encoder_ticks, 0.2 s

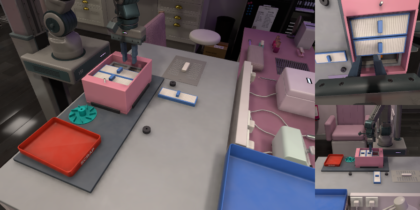R joints -6 17 -29 108 10 58 -118, 483 -147 1026, 0 0 -100, -100 0 0, 28. Torso joints 499. Base. Camera 803 -760 1399, -24 72 -65, 94 35 5
1985,2237,1713,3276,2157,2708,706,28,499,0,0,2048

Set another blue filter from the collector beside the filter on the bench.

1995,2199,1705,3333,2136,2687,691,28,499,0,0,2048
